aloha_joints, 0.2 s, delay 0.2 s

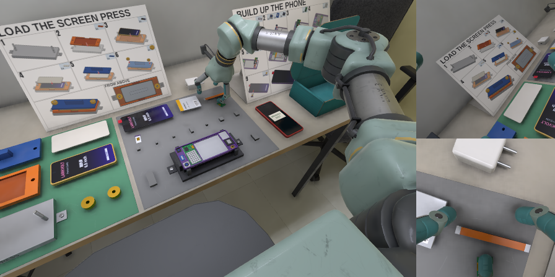R joints 91 48 -96 80 -116 77 -64, 640 -330 832, 33 9 -94, -23 -96 -17, 73, tips 0 -45 147, 39 23 146, -37 21 146. L joints 22 83 -19 126 -74 11 -115, 503 277 1047, 75 -66 -6, -66 -75 -1, 142, tips 0 82 147, 71 -41 147, -71 -41 147. Torso joints 251. Base. Head -27 49. Camera 94 -35 1284, 58 -30 -76, -45 -89 0
[0.379, 1.454, -0.339, 2.194, -1.300, 0.193, -2.012, 1.00, 0.000, 0.082, 0.147, 0.071, -0.041, 0.147, -0.071, -0.041, 0.147, 1.594, 0.842, -1.680, 1.390, -2.027, 1.349, -1.114, 0.51, 0.000, -0.045, 0.147, 0.039, 0.023, 0.146, -0.037, 0.021, 0.146, 0.251, 0.000, 0.000, 0.000, -0.471, 0.855]

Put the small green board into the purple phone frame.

[0.381, 1.453, -0.341, 2.193, -1.302, 0.194, -2.012, 1.00, 0.000, 0.082, 0.147, 0.071, -0.041, 0.147, -0.071, -0.041, 0.147, 1.592, 0.879, -1.681, 1.447, -2.039, 1.347, -1.089, 0.52, 0.000, -0.045, 0.147, 0.039, 0.022, 0.147, -0.040, 0.023, 0.147, 0.251, 0.000, 0.000, 0.000, -0.471, 0.855]
